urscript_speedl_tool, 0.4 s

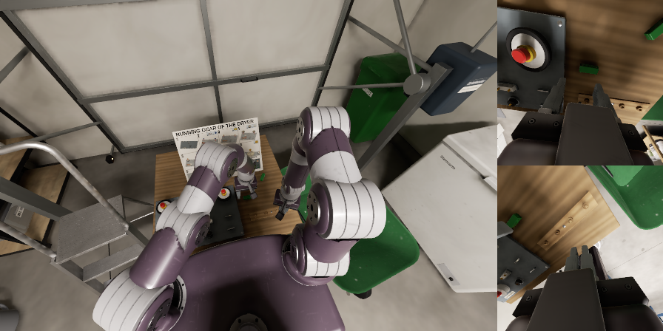R 147 765 312, -1 100 0, 96 1 -28, 8. L -18 819 411, -4 100 -6, 98 5 19, 54. Base. Camera 897, 0 82 58, 100 0 0

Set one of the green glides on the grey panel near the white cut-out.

speedl(in_tool([0.000, 0.000, 0.000, 0.00, 0.00, 0.00]), a=5) # right
rq_move(230) # right
speedl(in_tool([0.025, 0.040, 0.054, -0.06, 0.09, -0.09]), a=5) # left
rq_move(109) # left
set_base([0.000, 0.000, 0.000])
